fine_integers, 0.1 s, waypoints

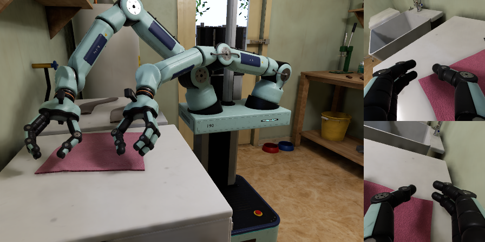R 503 -769 68, 81 -13 -58, 0 -98 22, 38, tips 0 -31 177, 15 30 178, -15 30 178. L 542 -550 69, 76 -30 -57, -50 -84 -22, 37, tips 0 31 177, 15 -29 178, -15 -29 178. Camera 1175 -560 346, -92 23 -31, 24 97 -1
50279,-76865,6818,26236,1435,13325,3839,0,-3119,17687,1517,2970,17823,-1517,2970,17823,54168,-55012,6889,26037,-8731,14289,3747,0,3085,17696,1517,-2912,17829,-1517,-2912,17829

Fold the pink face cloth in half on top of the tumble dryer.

50020,-77451,3619,26291,1488,13419,3835,0,-3043,17628,1517,2903,17803,-1517,2903,17803,54090,-55391,3654,26017,-8746,14291,3814,0,3100,17721,1517,-2904,17835,-1517,-2904,17835
